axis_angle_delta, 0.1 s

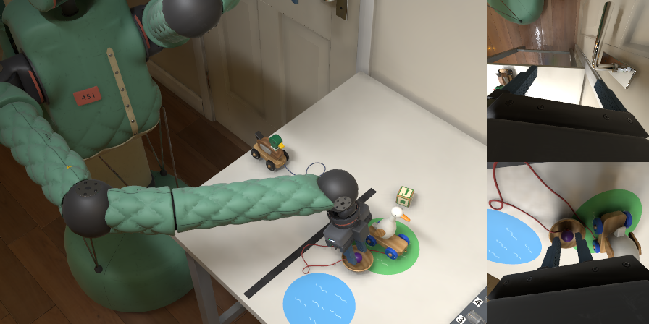R 875 287 838, 21 14 -97, -32 95 6, 28. L 280 592 1085, 0 0 -100, 0 100 0, 110. Camera 1533 -300 2150, -59 30 -75, 52 85 -8

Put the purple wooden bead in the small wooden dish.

right position: -1.5 -0.9 3.7
left position: 0.0 0.0 0.0; rotation: 0.70 -0.71 0.06 0.1
